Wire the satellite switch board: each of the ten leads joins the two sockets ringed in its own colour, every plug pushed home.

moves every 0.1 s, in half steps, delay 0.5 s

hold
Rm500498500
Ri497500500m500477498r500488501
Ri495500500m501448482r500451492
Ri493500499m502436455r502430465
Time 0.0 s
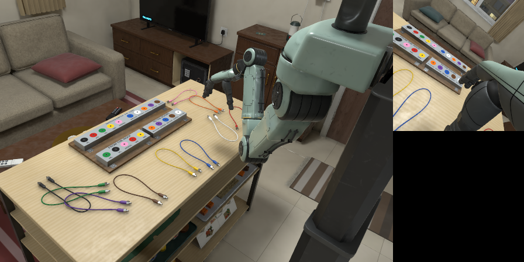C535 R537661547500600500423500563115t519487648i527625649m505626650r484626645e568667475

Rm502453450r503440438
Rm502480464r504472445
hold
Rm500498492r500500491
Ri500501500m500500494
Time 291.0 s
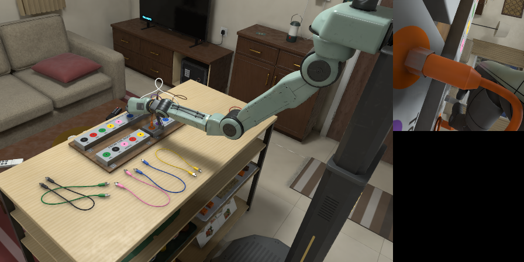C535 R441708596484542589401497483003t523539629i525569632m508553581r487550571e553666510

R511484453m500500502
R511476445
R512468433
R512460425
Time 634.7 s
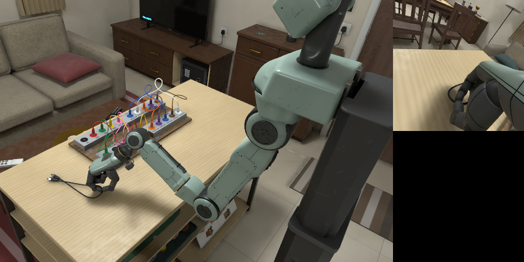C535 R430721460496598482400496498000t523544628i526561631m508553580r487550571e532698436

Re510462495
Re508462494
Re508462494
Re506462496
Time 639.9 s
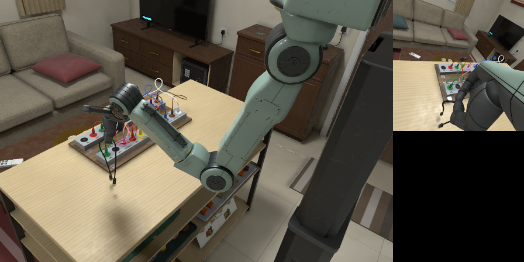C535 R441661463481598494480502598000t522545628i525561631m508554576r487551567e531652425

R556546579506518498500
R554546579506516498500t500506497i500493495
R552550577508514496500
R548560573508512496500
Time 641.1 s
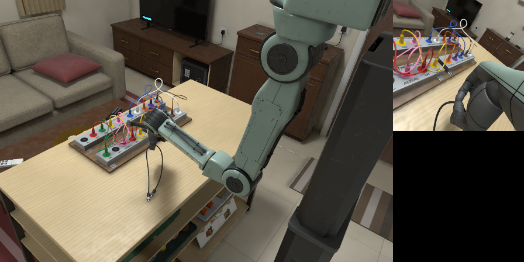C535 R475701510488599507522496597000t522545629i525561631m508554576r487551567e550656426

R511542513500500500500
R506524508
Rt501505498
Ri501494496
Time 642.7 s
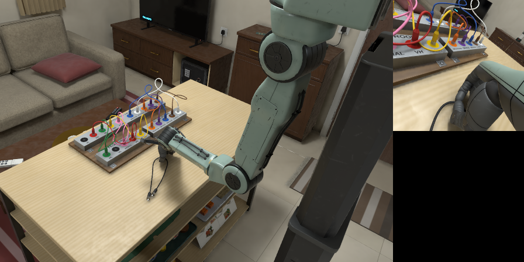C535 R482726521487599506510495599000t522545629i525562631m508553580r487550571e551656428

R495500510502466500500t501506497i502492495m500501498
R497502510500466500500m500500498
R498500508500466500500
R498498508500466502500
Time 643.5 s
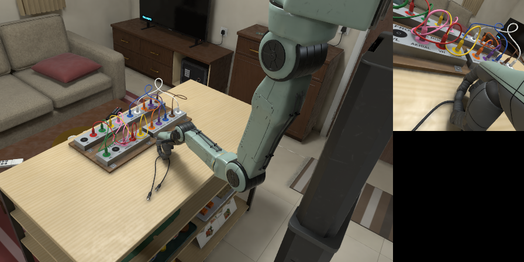C535 R480726525486599499458496591000t523545629i527561631m508554576r487551568e553656429

R495500510500464500500
R498500508500466500500
R498500508500466500500
R495500510500464500500t500505498i500493496
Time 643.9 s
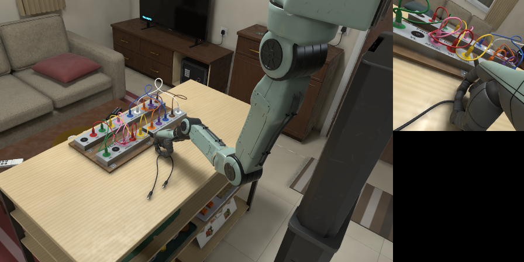C535 R480726527487599495436495576000t523545629i527561631m508554576r487552568e551655434

R496500508498466500500t500506497i500493495
R498500506498474500500
R500500504500480500500t500505498i501493496
R500498502t500503499i501495497r500499501
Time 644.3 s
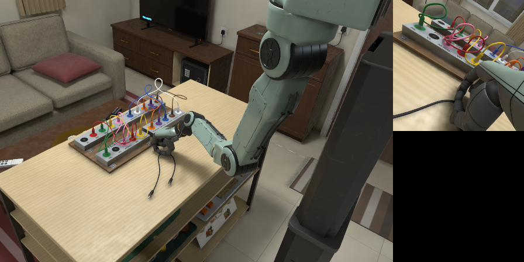C535 R479726528489599492417495556000t523545629i527561631m508554576r487552567e549653442

Ri500496497m500500502r500499502
Rm500499503r500498503
Rm500499504r500499503
hold
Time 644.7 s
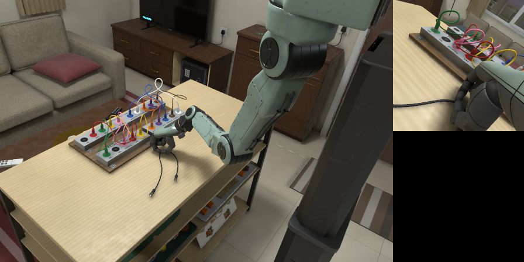C535 R478726530491599489407495536000t523545629i526561631m508554576r487552567e546650452

hold
Rt500500499i500500498m500500503r500499503
R502496500500498500500t500496500i499508499r500499506
R502482500t500493500i499513499m500500509r500499507
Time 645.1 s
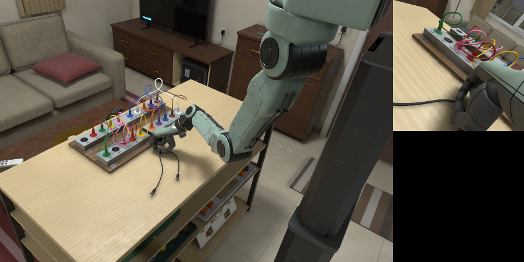C535 R478726530491599489406495533000t522545629i525562631m508553578r487551570e545650454

R502466500i499513500r500499506
R508464494498500500500i499507500
R515472491494498500500
R519482491488494501500
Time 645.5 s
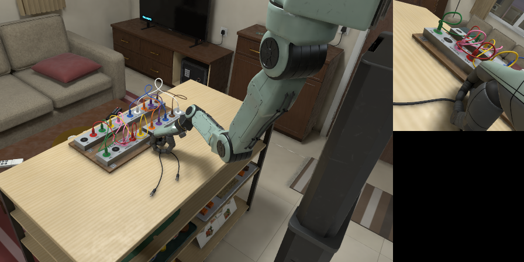C535 R478726530491599489406495533000t522544629i525562631m508553581r487550573e545650454

R521488491482490503500
R529492486476486505500
R541492480474484505500
R548490475472484504500
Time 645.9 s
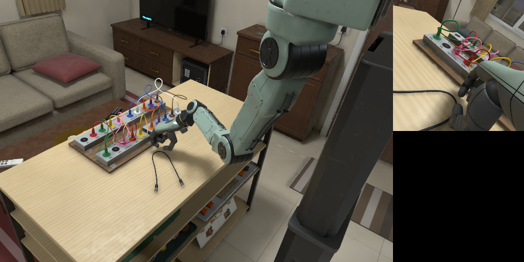C535 R480719529491599488406495533007t522538629i524576630m508553589r487548580e546650452

R548490473472484504500
R546492473472482504500
R543492476472484502500
R535494482478488503500
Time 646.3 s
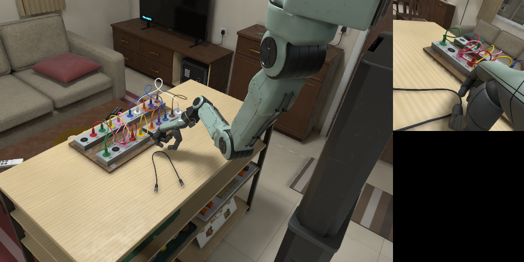C535 R485716525490596473403497525008t522538629i524576630m508553589r487548580e547649456

R525496487484490501500
R512496493
R504498498498498500500
hold
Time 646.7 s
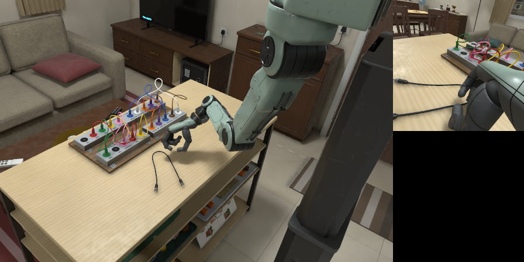C535 R496714519491588453401497513008t522538629i524576630m508553589r487548580e549646464

hold
R501506482500494500500
R502512462500488500500
R505518450500484500500
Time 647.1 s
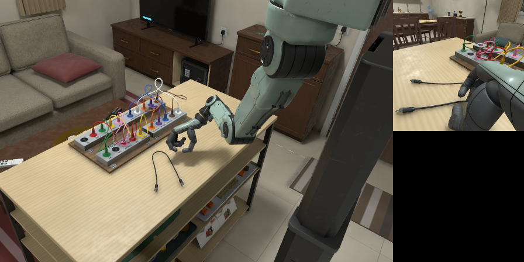C535 R500713516493583445400497508008t522538629i524576630m508553589r487548580e550643469

R505518446500480500500
R505518442498480500500
R505518444498480498500
R505518444500480498500
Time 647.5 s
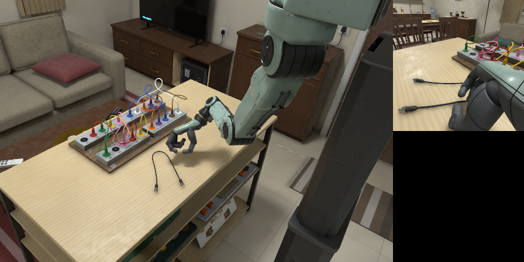C535 R501714513495583444400497505008t522538629i524576630m508553589r487548580e550644468

R505520444500480500500
R505520444500480500500
R505518448500482500500
R504514460498484500500
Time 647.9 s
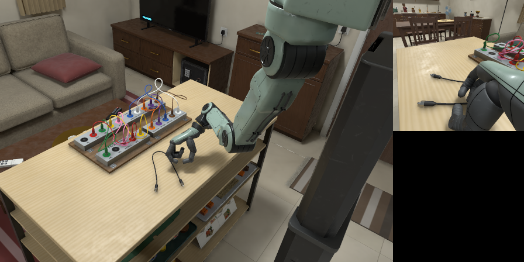C535 R502718501503583444400497491008t522538629i524576630m508553589r487548580e549647462

R501512474498488500500
R501514484500494500500
R503516488500498500500
R500518492
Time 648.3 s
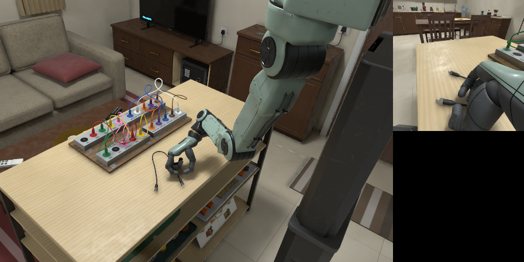C535 R504722489512583446403498475008t522538629i524576630m508553589r487548580e549650455

R500518496
R500514498
R500512498t499502500i500499500
Rt499505501i500496501
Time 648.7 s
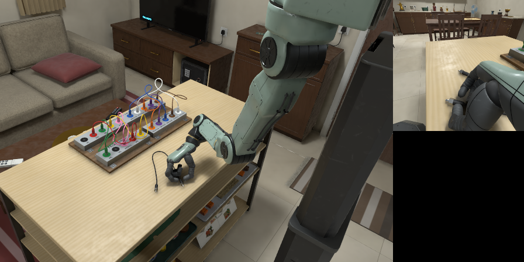C535 R505725484516583446405498468008t522538629i524576630m508553589r487548580e548651452

Rt499504501
Ri501495500
Ri501495500
Rt498502501i500495500
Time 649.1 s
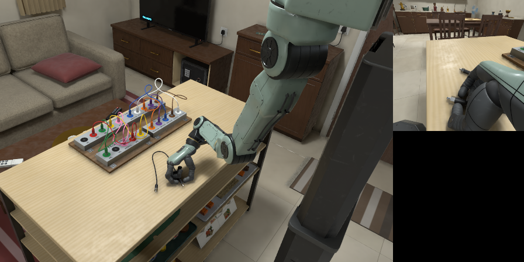C535 R505727483515583447405497468007t523538628i524576630m508553589r486548580e548650453

Rt498498500i500499499
Rt499503499i501495498m500500499r500500499
Rt500507497i502491496m500499496r500500496
Rt500511495i502489494
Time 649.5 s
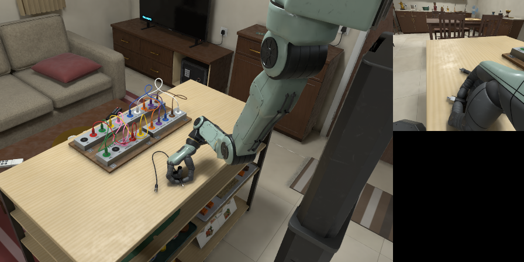C535 R505727483515584447405497468001t524541628i524571631m508553589r486548580e548651452

Rm500500496
R502502498i502490495m500500496r501500496
R502494498m500500496
R502484498m500500496r500500497
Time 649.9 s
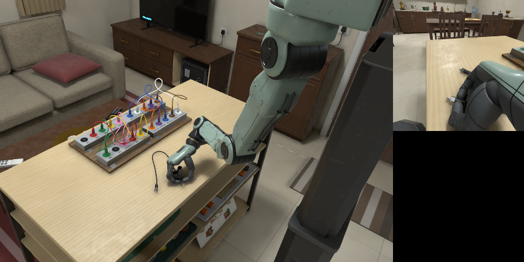C535 R505727483515584447405497468000t524541628i525568631m508553589r486548579e548651452

R500476500t499507497i500493496m500500496r500501497
R500472500t499504499i499496498m500500496r500501497
R500472500i500496498m500500497r500501497
R500484500m500501497r500501497
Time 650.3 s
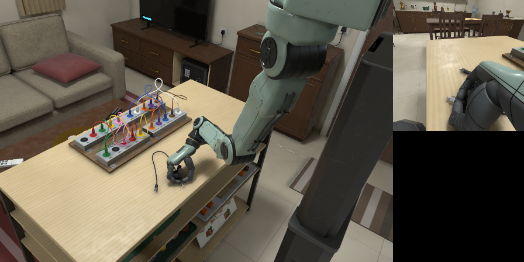C535 R505727483516583447405497468000t524542628i525567630m508552583r487549575e548651452

R500496500t501505498
hold
Rm500501499r500501499
R498498500
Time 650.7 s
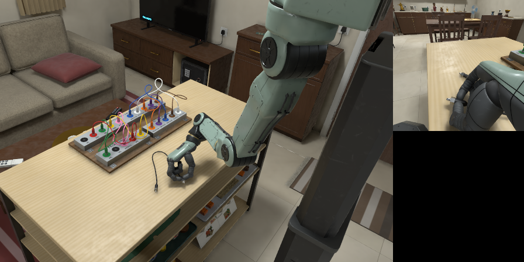C535 R505722483516583446405498468000t522542628i525567631m508552578r487550571e549651450

R488490505506498506500
R475478511513496513500
R461468514519494517500
R451462517525494521500
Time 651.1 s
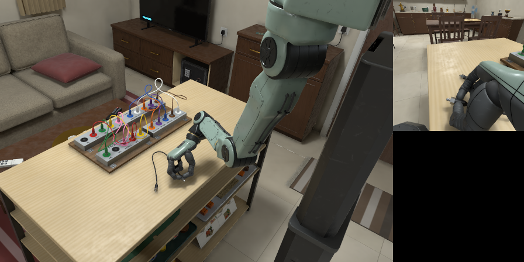C535 R505720483516583446405498468000t522541629i525567631m508553576r487550568e549652450

R447462519529494524500
R447464519529492524500t501507497i501494497
R447466521527492524500t501508496i501493496
R445468521527494524500t501509496i501492496
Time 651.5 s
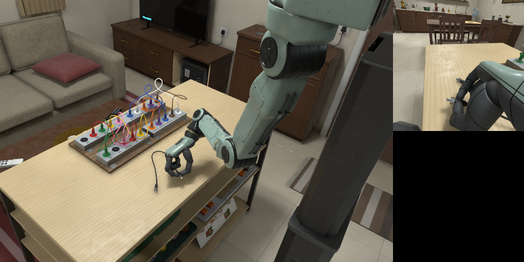C535 R501717485512587452406494466000t522541628i525567631m508554575r487551568e549652449

R447472521529496524500t501510496i502491495
R447476519529494526500t501511495i502490494
R449480519529494526500
R451482517529494524500t501511495i502489494
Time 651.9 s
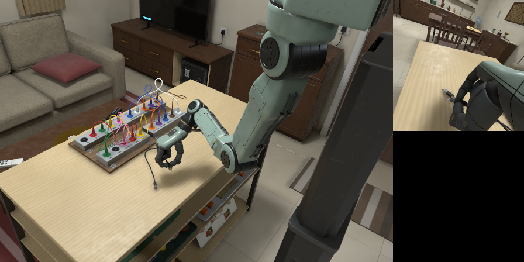C535 R488709490498596472410486458000t522542628i525567631m508554575r487551568e549653445

R453486517529494524500
R455488517529494524500
R457490516531494524500
R459490514531496524500
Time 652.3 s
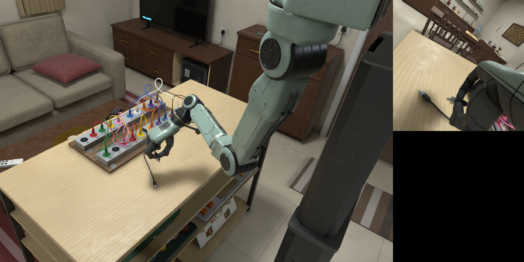C535 R476703495481598493415480450000t522542628i525567630m508554575r487551568e548653443

R459492514529496524500
R457496516529494522500
R457498518531494522500
R457498516531496522500
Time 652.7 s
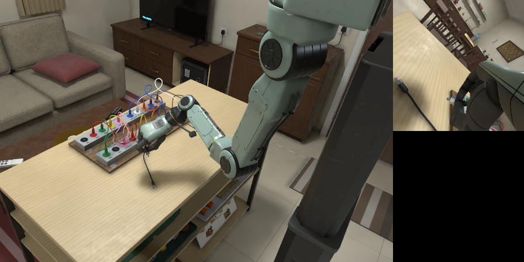C535 R464700500464593513422478442000t522542628i525567630m508554575r487551568e548654440

R455500515531496522500
R455500515531496522500
R453502515531496522500
R455504515531496520500
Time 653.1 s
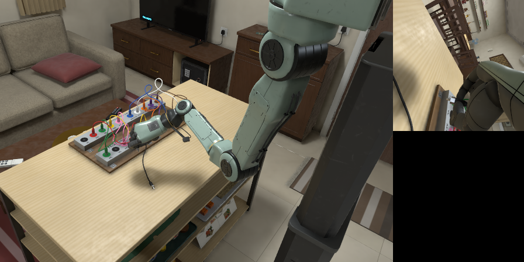C535 R454698505449580531428480434000t522542628i525566630m508554575r487551568e548654438

R463504514525498515500
R473504511517500511500
R488502505510500507500t501510495i502491495
R496500500t501509496i502492496
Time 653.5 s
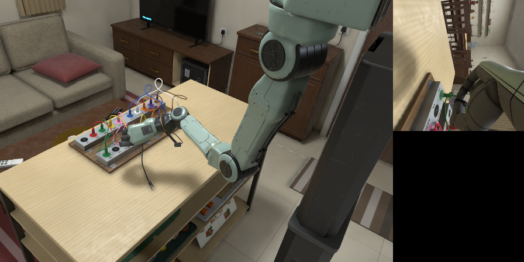C535 R444697509436562546433485427000t522542628i525566630m508554575r487551568e547654437

Rt501505498i501495498r500501499
hold
hold
hold
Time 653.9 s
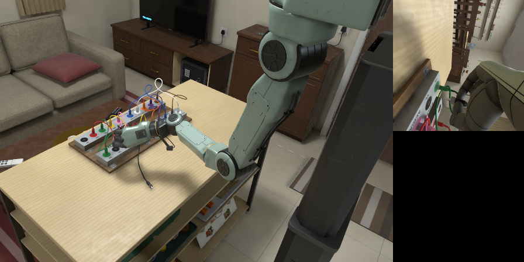C535 R436697512430546554435490424000t522542628i525567630m508554575r487551568e545654439

R500498500
Re502516498
Re502528496
Re502534496
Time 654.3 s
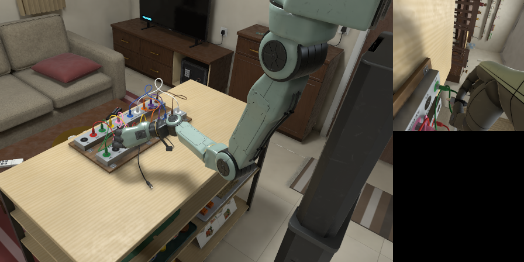C535 R436697512430546554435490424000t522542629i525567631m508554575r487552567e545654439

Re502532498
R500500500e502530498
Re500524500
R500502500
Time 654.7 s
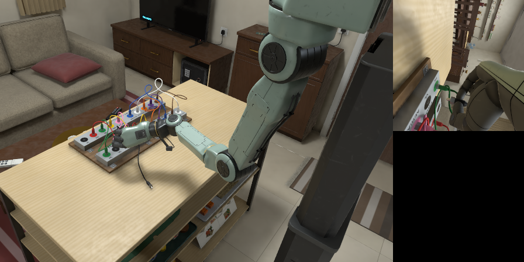C535 R436697512430546554435490424000t522542629i525567631m508554575r487552567e545655438

hold
R500500500
hold
hold
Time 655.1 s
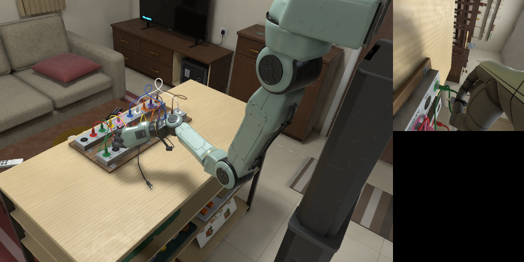C535 R436697512430546554435490424000t522542629i525567631m508554575r487552567e546662438

R496516504502498502500
R489532509504498502500
R483534515504498502500
R477528517
R479522517500500502500
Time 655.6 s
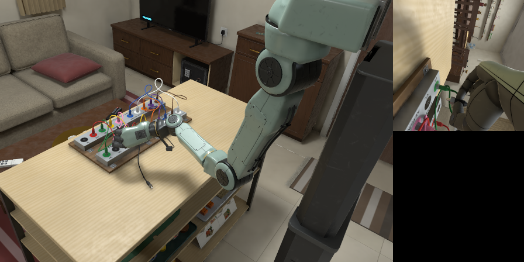C535 R436697512430546554435490424000t522542629i525567631m508554575r487552567e546663438

R481516515t500506497i501494497
R487512511
R492508508t501506498
R496510504t501506498
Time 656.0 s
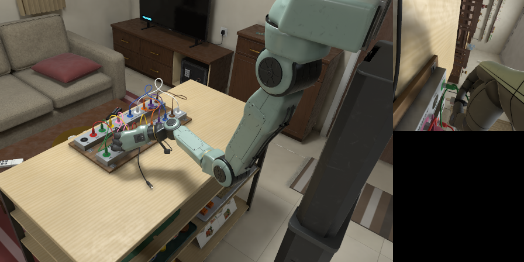C535 R433703514428543554437491423000t522542629i525567631m508554575r487552567e544663440

R498510502
R500508500
R500508500
R500508500
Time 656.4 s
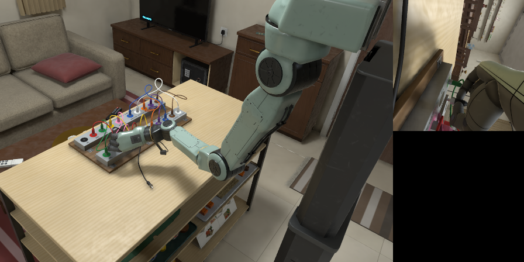C535 R429707517428543554437490423000t522542629i525567631m508554575r487552567e540661445

R500506500
hold
Rt501508497i501493496
Rt502509496i502492495
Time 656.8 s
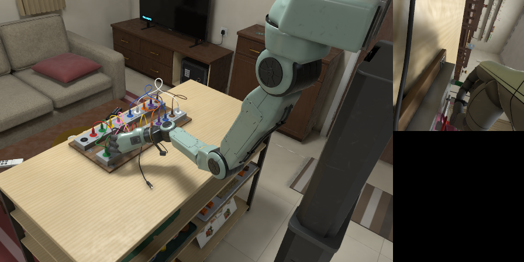C535 R429708518428543554437490423000t522542629i525567631m508554575r487552567e539660446

Rt502510496i502491495
Rt502511495i502490495
Rt502514493i502487493m500500501r500499501
R500504500t503517491i503484490
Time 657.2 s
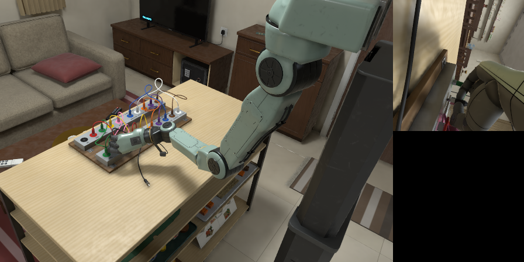C535 R429709518428543554437490423000t521542629i525567631m508554575r487552567e539660446

Rt503518491i503483490
R500508500
R500512502t503518490
Ri502482489
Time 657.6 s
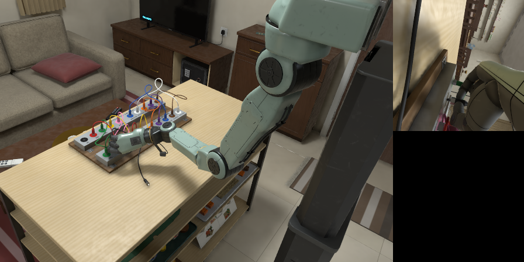C535 R429709518428543554437490423000t521542629i525567631m508554575r487552567e539660446

hold
hold
hold
R500512500t505520489i504480487
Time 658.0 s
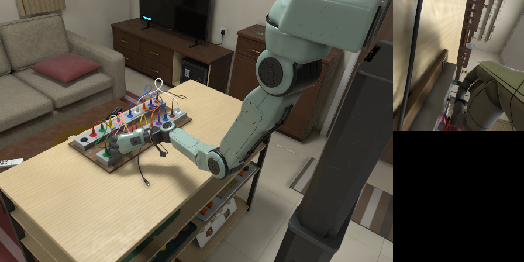C535 R429709518428543554437490423000t521543629i526567631m508554576r487551568e539660447

R502518502t505521488i504479486
R502520504
R502524502t505521488
R502528502i505478486
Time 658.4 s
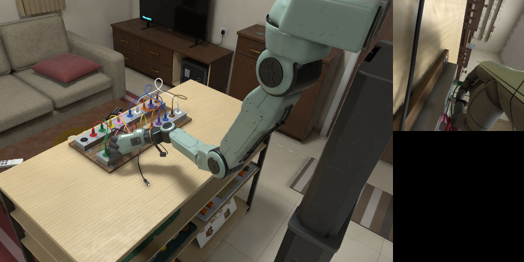C535 R429710518428543554437490423000t520543629i525567631m508554576r487551568e538660447

R502530504
hold
hold
R502512502
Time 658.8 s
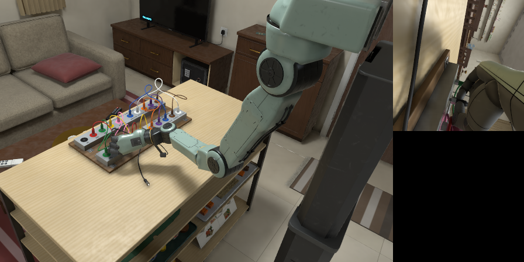C535 R429710518428542554437490423000t520544628i524567631m508554576r487551568e538660447

R500506502
R500504502
hold
hold
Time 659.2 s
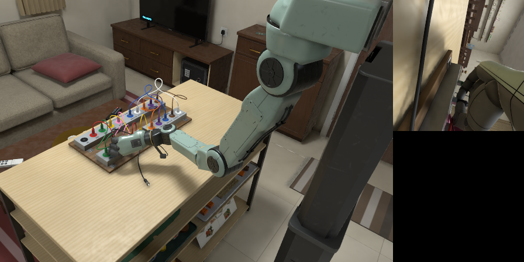C535 R429712518427542554437490423000t519544628i524568632m508554576r487551568e538659448

R502502500t505518491i504481488m500500499r500501499
R502498500t505514493i503484491
R502494500t504510495i502488493
R502490500t503508497i501490495
R502484500t503506497i501491495
R500480500t502506497i502493496
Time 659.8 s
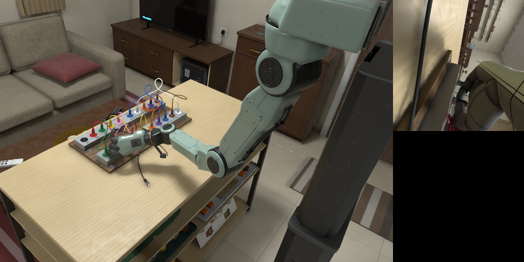C535 R429712518428543554437490423000t519544628i524567632m508554576r487551568e538660447

Rt500505497i501494497r500499501
Rm500500501
Rt499505498m500499503r500499502
Rt499504498i501495497m500499504r500499503
